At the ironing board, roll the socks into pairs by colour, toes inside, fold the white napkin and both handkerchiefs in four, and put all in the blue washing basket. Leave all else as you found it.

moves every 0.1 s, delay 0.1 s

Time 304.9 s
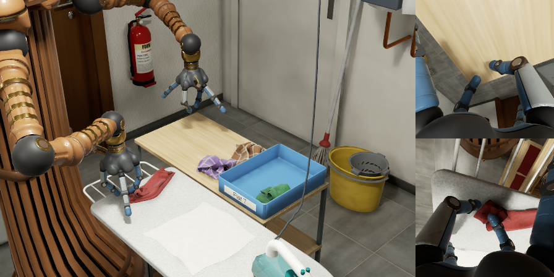C531 R417797666504600504598495522028t500476679i644500659m500523679r357500660e377698571 L477780790500600500450500414034t500527679i646500657m500473679r354500658e428688880

R503499500r497500497
R501499500r496500497
hold
hold
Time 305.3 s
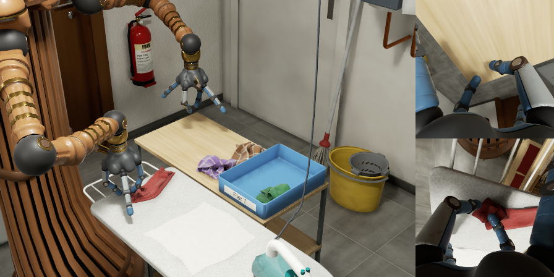C531 R418796667504600504598495522028t500476679i644500659m500523679r354500657e377698571 L477780790500600500450500414034t500527679i646500657m500473679r354500658e428688880

R499501500
R499503500
R499505499
R499506499
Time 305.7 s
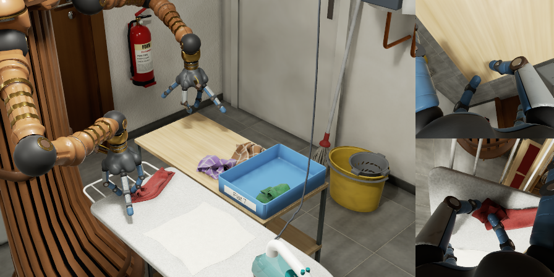C531 R418797667504600504598495522028t500476679i644500659m500523679r355500658e377698571 L477780790500600500450500414034t500527679i646500657m500473679r354500658e428688880

R499507500
R498507500
R498506500
R498505499
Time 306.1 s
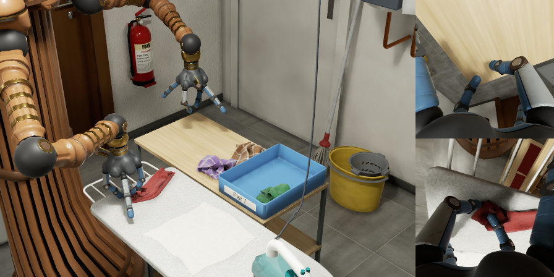C531 R418800667505600504598495522027t500476679i644500659m500522678r355500658e377700572 L477780790500600500450500414034t500527679i646500657m500473679r354500658e428687880

hold
R498505499m500503502
Rm500504502
hold
Rt500500501m500505503
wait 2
Rt500499501
Rt500500501m500505503
R498505499t500505500m500498502
R497505499m500498501
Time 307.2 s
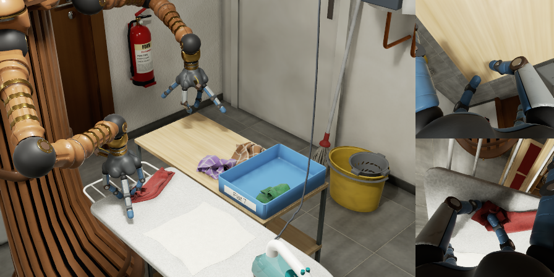C531 R418800667504600504598495522026t500477679i644500659m500522678r355500658e377700572 L476780790500600500450500414034t500527679i646500657m500473679r354500658e428688879

R495505498t500506500m500502501
R494505498t500505500m500503501
R494505498t500505500
R494505498t500505500
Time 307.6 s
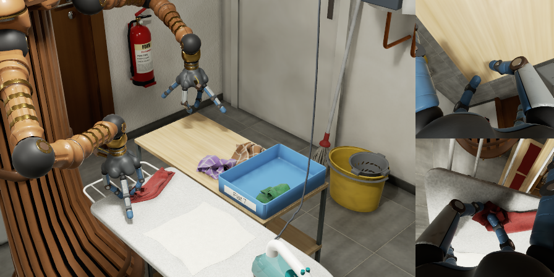C531 R418800667505600504597494522019t500485679i644500659m500524678r355500658e375700571 L477780790500600500450500414034t500527679i646500657m500473679r354500658e428688880

R493505498t500505500
R493505498t500505500m500499500
R493505498t500505500m500499500
R493505498t500505500
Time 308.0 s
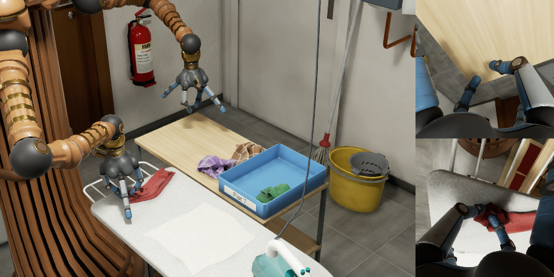C531 R416800666506600504597493522017t500491679i644500659m500527679r355500658e374700571 L477780790500600500450500414034t500527679i646500657m500473679r354500658e428688880

R493505498t500506501m500498500
Rt500505501m500497499
Rt500510493i499500500m500482492r502500501
Rt500517486i496500503m500468484r505500504
